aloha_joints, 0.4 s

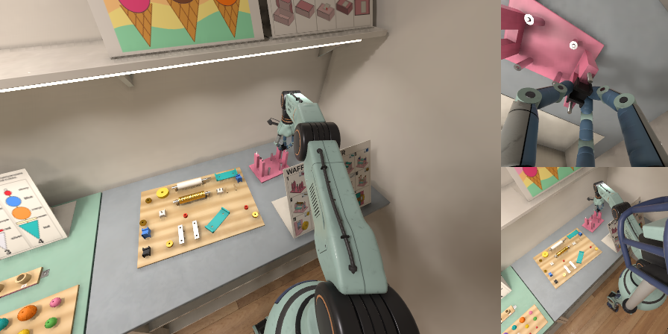R joints 23 67 35 0 73 62, 650 -282 129, 0 -4 -100, 9 -100 4, 17, tips 0 -25 147, 8 9 147, -8 9 147. Torso joints 322. Base. Camera 41 178 754, 63 -28 -72, -40 -91 0
[0.398, 1.176, 0.603, -0.006, 1.282, 1.088, 0.12, 0.000, -0.025, 0.147, 0.008, 0.009, 0.147, -0.008, 0.009, 0.147, 0.322, 0.000, 0.000, 0.000]

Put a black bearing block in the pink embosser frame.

[0.396, 1.192, 0.602, -0.006, 1.268, 1.091, 0.01, 0.000, -0.013, 0.142, 0.008, 0.001, 0.146, -0.007, 0.002, 0.146, 0.322, 0.000, 0.000, 0.000]
